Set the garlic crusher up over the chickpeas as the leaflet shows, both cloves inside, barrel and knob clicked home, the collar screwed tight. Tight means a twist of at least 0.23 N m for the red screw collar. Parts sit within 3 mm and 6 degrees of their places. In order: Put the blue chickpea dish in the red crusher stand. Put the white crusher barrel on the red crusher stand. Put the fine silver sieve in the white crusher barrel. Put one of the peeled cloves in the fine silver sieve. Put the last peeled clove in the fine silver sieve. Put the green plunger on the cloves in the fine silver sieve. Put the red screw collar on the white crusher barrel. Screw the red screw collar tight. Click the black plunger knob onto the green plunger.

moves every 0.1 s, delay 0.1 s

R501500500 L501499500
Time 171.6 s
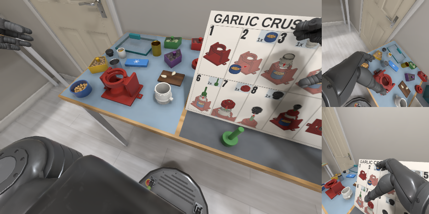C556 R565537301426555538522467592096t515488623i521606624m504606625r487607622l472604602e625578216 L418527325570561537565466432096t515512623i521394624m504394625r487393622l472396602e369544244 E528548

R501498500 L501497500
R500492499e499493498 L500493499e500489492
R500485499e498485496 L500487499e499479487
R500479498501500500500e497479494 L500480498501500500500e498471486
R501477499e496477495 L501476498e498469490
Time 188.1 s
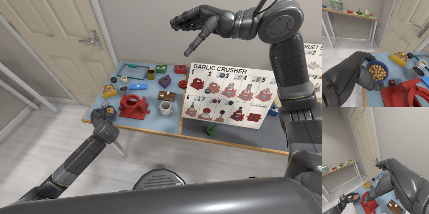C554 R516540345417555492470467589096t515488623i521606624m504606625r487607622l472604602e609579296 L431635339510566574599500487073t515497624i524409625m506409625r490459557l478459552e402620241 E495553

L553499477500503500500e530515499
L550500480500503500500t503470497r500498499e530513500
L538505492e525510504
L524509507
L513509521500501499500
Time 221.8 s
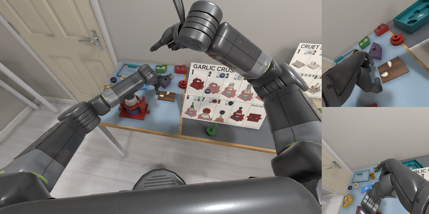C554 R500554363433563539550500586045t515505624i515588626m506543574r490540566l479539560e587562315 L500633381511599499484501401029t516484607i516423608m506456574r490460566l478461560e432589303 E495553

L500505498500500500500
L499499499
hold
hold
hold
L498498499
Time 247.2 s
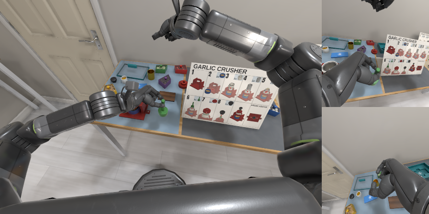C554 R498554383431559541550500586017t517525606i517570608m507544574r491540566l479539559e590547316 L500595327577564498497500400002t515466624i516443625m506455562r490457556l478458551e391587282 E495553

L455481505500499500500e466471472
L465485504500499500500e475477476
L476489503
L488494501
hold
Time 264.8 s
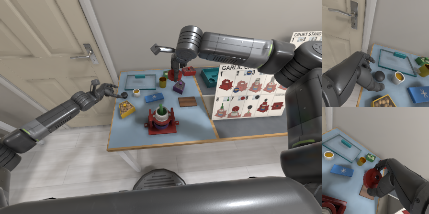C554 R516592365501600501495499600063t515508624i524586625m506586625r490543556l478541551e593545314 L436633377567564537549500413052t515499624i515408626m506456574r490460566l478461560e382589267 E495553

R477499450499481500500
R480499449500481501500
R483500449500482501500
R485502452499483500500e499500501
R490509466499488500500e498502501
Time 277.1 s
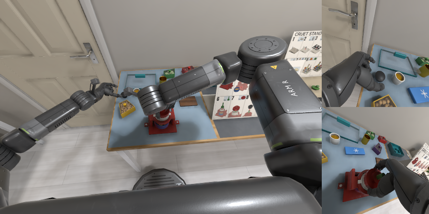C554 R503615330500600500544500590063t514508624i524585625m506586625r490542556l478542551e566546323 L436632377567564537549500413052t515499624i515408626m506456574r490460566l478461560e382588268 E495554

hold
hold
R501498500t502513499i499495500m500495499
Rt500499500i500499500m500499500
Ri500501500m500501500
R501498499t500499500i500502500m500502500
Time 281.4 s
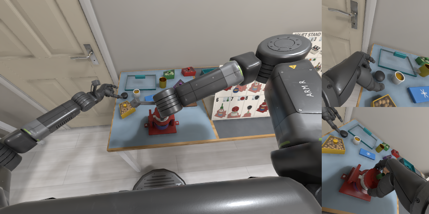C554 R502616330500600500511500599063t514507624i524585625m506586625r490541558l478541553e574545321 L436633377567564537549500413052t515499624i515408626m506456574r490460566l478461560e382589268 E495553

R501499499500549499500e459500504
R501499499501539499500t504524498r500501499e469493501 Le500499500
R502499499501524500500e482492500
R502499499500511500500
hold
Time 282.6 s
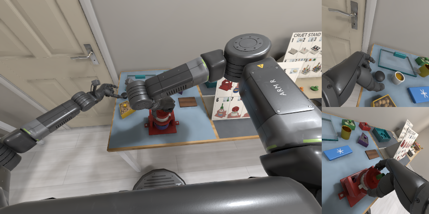C554 R502616330500600500577500563067t514506624i524587625m506588626r490542556l478542551e556545323 L436633377567564537549500413052t515499624i515408626m506456574r490460566l478461560e382588268 E495553

R501499499500485500500t501496500i500505500m500504500
R501499499500473500500t500494500i500505500m500505500r500498503l500499501
R502500499500460500500r500498506l501498505e522484497
R502500499500451500500t500498500r500499505l500499504
R501499498500447500500r500500503l500499503
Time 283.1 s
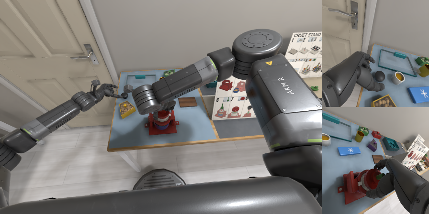C554 R502616330501600500550500586078t515500624i524593626m506593626r490540559l478540553e562541322 L436633377567564537549500413052t515499624i515408626m506456574r490460566l478461560e382588268 E495553

R501499498499447500500r500500502l501498503e546488490
R501499499499446500500r500500502l501499503
R501499499500445501500r500500502e547489483
R501499499500445501500r500500502
R501499499499447501500r500500502l500500501e526480484
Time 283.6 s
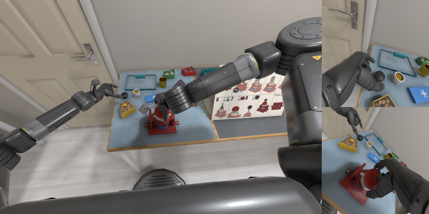C554 R502616330501600500459501591079t515500624i524593626m506594626r490540564l479539558e584535317 L436633377567564537549500413052t515499624i515408626m506456574r490460566l478461560e382588268 E495553

R501499500499455501500l500500501e513482489
R501499501500465501500l500500501e507486493
R500499501500480501500
hold
hold
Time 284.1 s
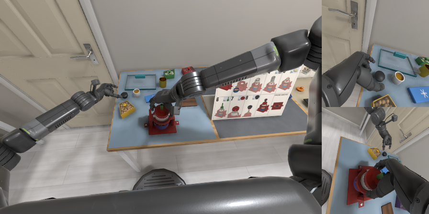C554 R502616330501600500410501543079t515500624i524593626m506594626r490540566l479539559e591527311 L436633377567564537549500413052t515499624i515408626m506456574r490460566l478461560e382588268 E495553

R502499499500500500500
hold
R501499499
Rt500502500i500498500m500498500
R500499499500501500500t500504500i500495500m500495500
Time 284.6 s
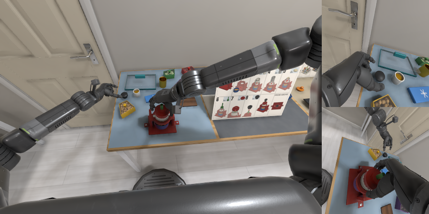C554 R502616330500600500409500542079t515500624i524593626m506594626r490540566l479539559e591526311 L435632377567564537549500413052t515499624i515408626m506456574r490460566l478461560e382588268 E495553

R501499499t500504500e502507501
Rt500504500i500495500m500495500e505506500
R501499499500499500500t500504500i500495500m500495500
Rt500504500i500495500m500495500
Rt500499500i499500500m500500499e503503500
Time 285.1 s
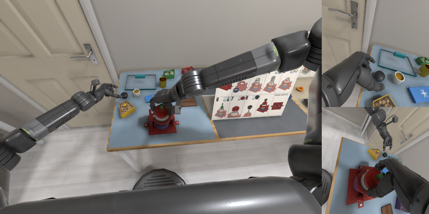C554 R502616330501600500409501542066t515505624i524586625m506587626r490540566l479539559e591528312 L436633377567564537549500413052t515499624i515408626m506456574r490460566l478461560e382588268 E495553

Rt500508500i499497500m500497499r500500499
R501500499500502500500t501517500i499493500m500493499r500500497l501501498
R501500498500513500500t501523498i499489499m500489498
R501500498500526500500r500500497l501500497
R501500499501540500500t502522498i499488499m500488498r500500497l500500498
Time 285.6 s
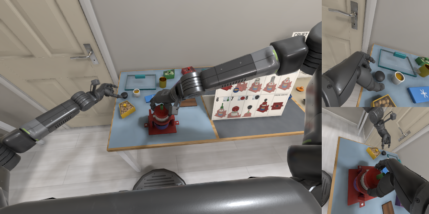C554 R502616330501600500415501552063t514507624i524586625m506586625r490540563l479540557e593531312 L435633377567564537549500413052t515499624i515408626m506456574r490460566l478461560e382588268 E495553

R501499499501550500500l500500498
R501499499501555500500r500500497l500500498e467520517
R500499499501556500500l500501498
R500499499501555500500r500501497l500501498e447508517
R500499499501556500500e445505514
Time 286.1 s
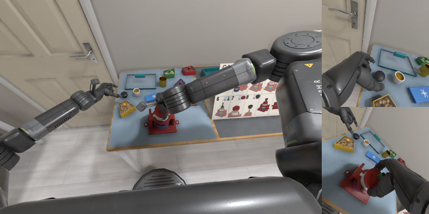C554 R502615330500600500487500599063t514508624i524586625m506586625r491540559l479540554e583542318 L436632377567564537549500413052t515499624i515408626m506456574r490460566l478461560e381588268 E495553

R501499499501555499500r499501498l500501498
R501499499500554499500e455516506
R501499498500546499500e464506503 Le501496500
R501499498501536499500t503522498r500501499l500501499e470491501 Le500498501
R501499498501521500500
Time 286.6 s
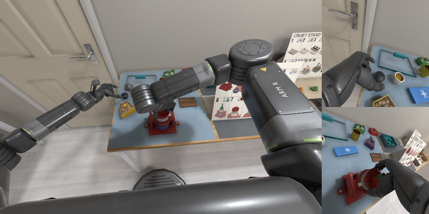C554 R502617330500600500569500573063t514507624i524585625m506585625r490541557l478541552e560548323 L436633377567564537549500413052t515499624i515408626m506456574r490460566l478461560e382588268 E495553

R500499498500508500500
R501499499
hold
Rt501517499i499491500m500491499r500501500
R500498499t500506500i500497500m500497500e498497500
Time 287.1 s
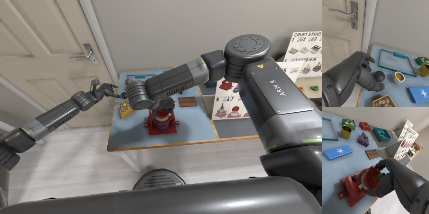C554 R502616330500600500577500563063t515507624i524586625m506585625r490542556l478542551e556545323 L436633377567564537549500413052t515499624i515408626m506456574r490460566l478461560e382588268 E495553

Rt500499500i500501500m500501500r500499500e497495500 Le501503499
Ri500501500m500501500r500499500
R501498499t500498500i500501500m500501500
R501497499500499500500t500498500i500502500m500502500
R501499499500496500500t500495500i500506500m500505500r500500501l500499501
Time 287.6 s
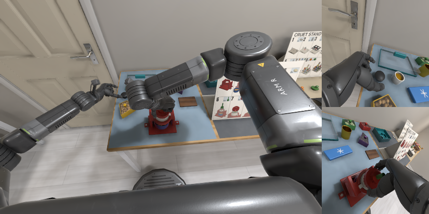C554 R502616330500600500577500564068t515505624i524588625m506588626r490542556l478542551e556544323 L436632377567564537549500413052t515499624i515408626m506456574r490460566l478461560e382589268 E495553

R501500499500486500500t500495500i500506500m500506500r500499504
R502500499500475500500m500504500l500499504
R502499499500463500500i500501500r500499507l501497504
R502499499500455500500l501498505e529484496
R501499499500451501500r500500504l501499504
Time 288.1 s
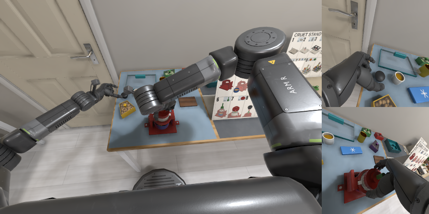C554 R502616330501600500545500589079t515500624i524594625m506594625r490540562l478539555e561541322 L436633377567564537549500413052t515499624i515408626m506456574r490460566l478461560e382589268 E495553

R501499499500451501500r500500502e540486491
R501499499500451500500r500500502l500500502
R501499499500450500500e544490486
R501499499500450501500
R502499499499451501500e533487484
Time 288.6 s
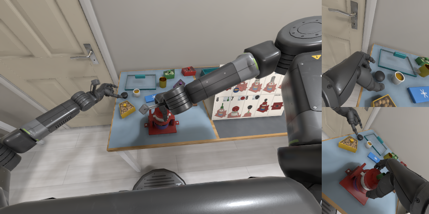C554 R502616330501600500460501591079t515500624i524594625m506594625r490540566l478539559e581535318 L436633377567564537549500413052t515499624i515408626m506456574r490460566l478461560e382589268 E495553

R502499500499458501500
R501498501500468501500
R500499501500482501500e505495496
hold
hold
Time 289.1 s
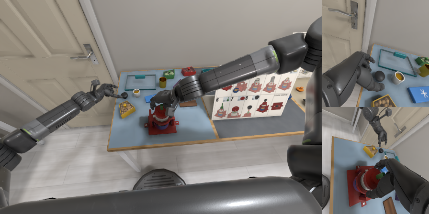C554 R502616330500600500417500555079t515500624i524594625m506594625r490540566l478539559e591529312 L436633377567564537549500413052t515499624i515408626m506456574r490460566l478461560e382589268 E495553

hold
hold
hold
R501500498
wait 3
Rt500505500i500494500m500495500
R501499499500501500500
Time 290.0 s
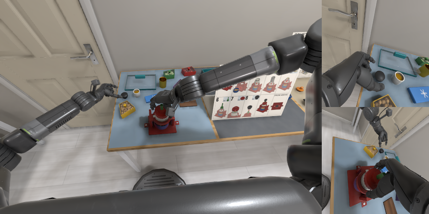C554 R502617330500600500417500556079t515500624i524594625m506594625r490540566l478539559e591530312 L436633377567564537549500413052t515499624i515408626m506456574r490460566l478461560e382589268 E495553

Rt500505500i500495500m500495500
R501499499500499500500t500504500i500494500m500495500
Rt500504500m500495500
Rt500504500i500499500m501500500
Rt500507500i499496500m500497499r500500499
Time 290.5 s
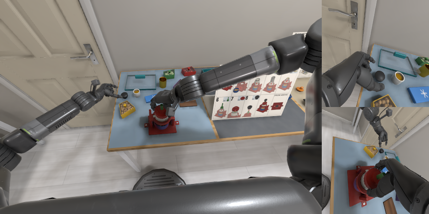C554 R502617330500600500417500555066t515506624i524587625m506587626r490540566l478539559e591530312 L436633377567564537549500413052t515499624i515408626m506456574r490460566l478461560e382589268 E495553

R501499498500502500500t500515500i499492500m500493499r500500497l501501498
R501499499500513500500t501522498i499488499m500489498
R501499499501527500500r500500497l501500497
R501500499501541500500t502522498i499487500m500488499r500500497l500500498e484519511
R501500499501551500500r500500497l500500498
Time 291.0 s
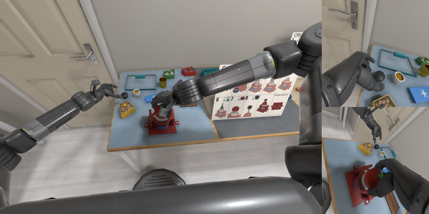C554 R502617330500600500433500574063t515508624i524586625m507587625r490540563l479539557e591534313 L436633377567564537549500413052t515499624i515408626m506456574r490460566l478461560e382589268 E495553

R501499499500556500500r500500497l500500498e455512518
R501499499500557500500
R501500499500557499500i498487499m499487498r500501497l500501498e447512514
R501500499500555499500
R501499498500547499500t502522498m499488498r499501498l500501498
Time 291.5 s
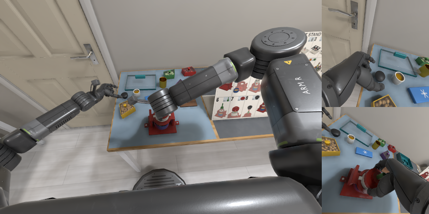C554 R502617330500600500524500597063t515508625i524586626m506586626r491541558l479540553e571541321 L436633377567564537549500413052t515499624i515408626m506456574r490460566l478461560e382589268 E495553

R502499498500537499500
R502499498500522500500r500501498l500501498
hold
hold
hold
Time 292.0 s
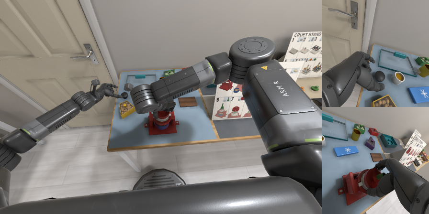C554 R502617330500600500564500577063t516508625i524586625m506586626r490542556l478542551e560547323 L436633377567564537549500413052t515499624i515408626m506456574r490460566l478461560e382589267 E495553

Rt500511500i499494500m500494499
R501498498t499500500i500499500m500500501
Rt500499500i500501500m500501500
Rt500499500i500501500m500501500
R501499499500498500500t500498500i500502500m500502499e499496500
R501499499500495500500t500497500i500502500m500502500e499494499
R501499499500486500500t499494500i499506500m500505500r500499502l501498502
R502500499500475500500i499505500r500499506l501498505
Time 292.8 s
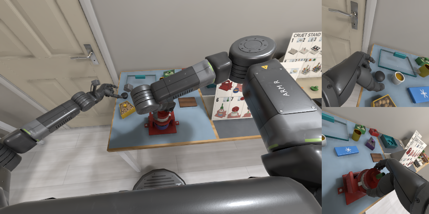C554 R502617330500600500562500579070t516505625i524589625m506590626r490542556l478542551e560545323 L436633377567564537549500413052t515499624i515408626m506456574r490460566l478461560e382589268 E495553

R502498500500463500500r500499505l500499504
R502499500500455500500l500499503e535485494
R501499499500451500500r500500502l500500502
R501499499500450501500e545487488
R501501499499449501500r500500502l500500502
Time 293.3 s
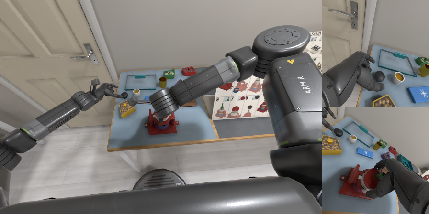C554 R502617330501600500501500600079t515499625i523594626m506594626r490541562l478539556e574540320 L436633377567564537549500413052t515499624i515408626m506456574r490460566l478461560e382589268 E495553

R501499499500449501500r500500502e542488483
R501499499500449501500l500500502
R501499499500450500500r499500502
R501498500499459501500e508480491
R501498501499468501500l501500501e502486495
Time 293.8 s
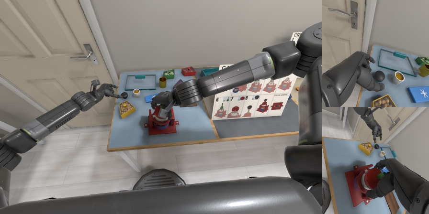C554 R502617329502600500422501563079t515499625i523594626m506594626r490541565l478539559e591533313 L435633377567564537549500413052t515499624i515408626m506456574r490460566l478461560e382589268 E495553

R500498501500482501500r500500501
hold
hold
hold
R501499499500501500500t500504500i500496500m500496500
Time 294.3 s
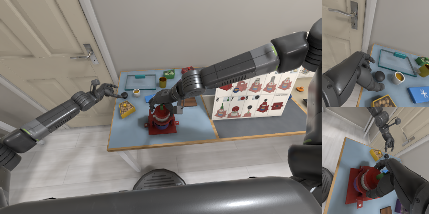C554 R502617330501600500407501537079t515499625i523594626m506594626r490541566l479539560e592529312 L436633377567564537549500413052t515499624i515408626m506456574r490460566l478461560e382589268 E495553

hold
Ri500496500m500496500
Rt500503500i500496500m500495500e503506500
R501500499500499500500t500503500i500496500m500495500
Rt500503500i500496500m500495500
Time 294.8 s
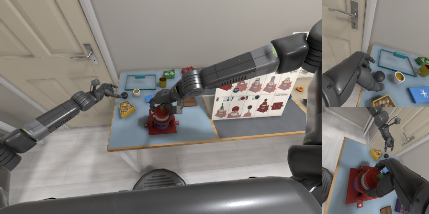C554 R502617330501600500407501538068t515504625i523588625m506587626r490541566l479539560e592529312 L436633377567564537549500413052t515499624i515408626m506456574r490460566l478461560e382588268 E495553

R501499499t500503500i500495500m500500499
R501499498500502500500i500499500m500498499
R501499498500511500500t500511500i500495500m500494499r500500498l500500498e508515500
R501500498500523500500t501520499i500491500m500489499r500500497
R501500499500536500500t502521499i499490500m500488499r500500497l501500497
